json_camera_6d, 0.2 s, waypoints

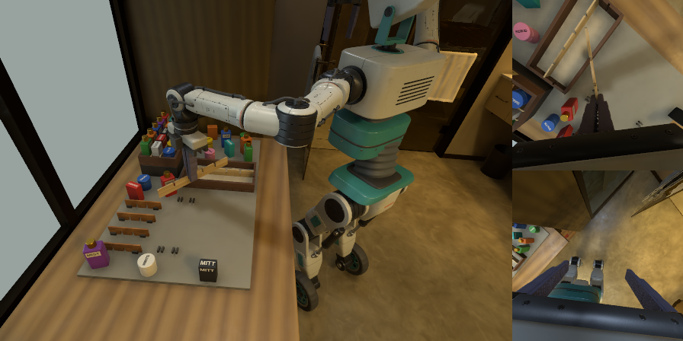R 336 -555 1121, -6 79 61, 83 -29 47, 128. L -199 17 842, -5 78 62, 69 47 -54, 3. Base. Camera 664, 6 -79 -61
{"right": {"position": [0.336, -0.555, 1.121], "rotation": [-0.548, -0.536, 0.642, 0.834, -0.294, 0.467], "gripper": 0.128}, "left": {"position": [-0.199, 0.017, 0.842], "rotation": [0.719, -0.401, 0.568, 0.693, 0.474, -0.543], "gripper": 0.003}, "base": [0.000, 0.000, 0.000]}

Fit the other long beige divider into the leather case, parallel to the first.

{"right": {"position": [0.336, -0.555, 1.120], "rotation": [-0.548, -0.537, 0.641, 0.834, -0.293, 0.468], "gripper": 0.128}, "left": {"position": [-0.177, -0.020, 0.865], "rotation": [0.891, -0.260, 0.372, 0.453, 0.569, -0.686], "gripper": 0.000}, "base": [0.000, 0.000, 0.000]}
